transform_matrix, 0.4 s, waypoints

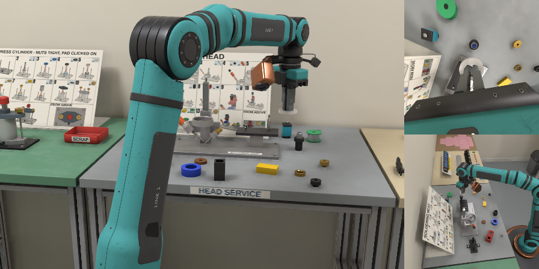R 772 -69 135, 1 -1 -100, -47 -88 0, 7. Camera -568 -568 468, 82 49 -28, 51 -86 0
matrix: 0.882 -0.472 0.006 0.772 -0.472 -0.882 -0.006 -0.069 0.008 0.002 -1.000 0.135; gripper: 0.007

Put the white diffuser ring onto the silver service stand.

matrix: 0.947 -0.322 0.003 0.707 -0.322 -0.947 0.000 0.035 0.003 -0.001 -1.000 0.172; gripper: 0.010
